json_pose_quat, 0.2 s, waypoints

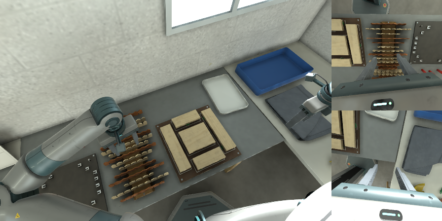R 404 -359 218, 0 0 -100, 26 -96 0, 66. L 405 360 216, 0 1 -100, -41 91 1, 74. Base. Camera 134 222 880, 53 -5 -85, -14 -99 -3
{"right": {"position": [0.404, -0.359, 0.218], "rotation": [0.001, 0.991, 0.133, 0.001], "gripper": 0.066}, "left": {"position": [0.405, 0.360, 0.216], "rotation": [0.001, 0.207, -0.978, -0.004], "gripper": 0.074}, "base": [0.000, 0.000, 0.000]}

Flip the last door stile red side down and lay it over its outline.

{"done": true}
